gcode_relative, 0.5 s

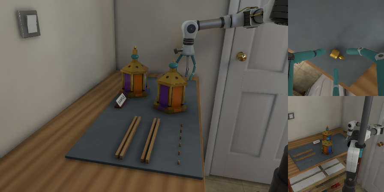R 138 -647 52, 0 -1 -100, -51 -86 0, 60, tips 0 -36 199, 31 18 199, -31 18 200. Base. Camera 915 326 441, -42 -82 -38, -89 45 2

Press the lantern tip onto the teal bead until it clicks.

G91 G1 X0.7 Y0.9 Z-6.6 A0.6 B0.0 C0.5 S55.9
M100 (thumb) 0.0 2.0 0.0
M100 (index) -1.5 -1.3 0.0
M100 (middle) 3.1 -2.2 -1.0
